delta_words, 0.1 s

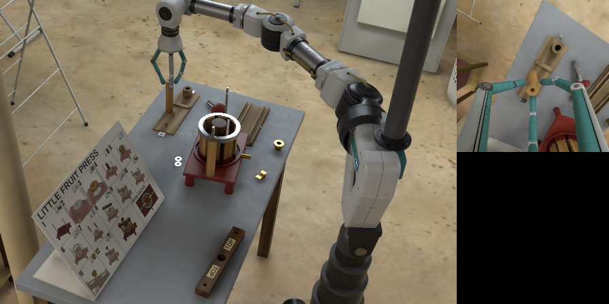R -121 1242 1770, 0 100 0, 94 0 -35, 35, tips 0 -24 200, 21 12 199, -20 12 200. Base. Camera 1378, 5 66 75, 100 -7 0

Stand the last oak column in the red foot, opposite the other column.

R down 7 tipaway 0 close 9t500505500i496498500m505497500 B500500500
